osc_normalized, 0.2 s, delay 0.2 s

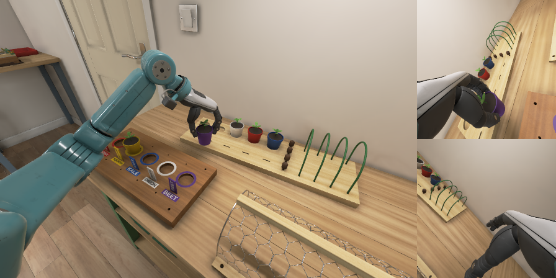R 502 -308 239, 0 0 -100, 100 0 0, 96, tips 15 -12 123, 21 106 124, 4 106 125. L 595 255 109, 1 0 -100, -77 64 0, 42, tips 15 -17 124, 24 -74 125, 6 -74 125. Base. Head 27 37. Camera 206 40 418, 70 37 -61, 46 -89 0

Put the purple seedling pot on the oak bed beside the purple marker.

[0.000, 0.000, 0.000, 0.000, 0.000, 0.000, -1.00, 0.000, 0.000, 0.000, 0.000, 0.000, 0.000, 0.000, 0.000, 0.000, -0.257, -0.023, -0.055, 0.001, -0.001, -0.019, 0.43, 0.000, 0.000, 0.000, 0.000, 0.000, 0.000, 0.000, 0.000, 0.000, 0.000, 0.000, 0.000, 0.000, 0.000]
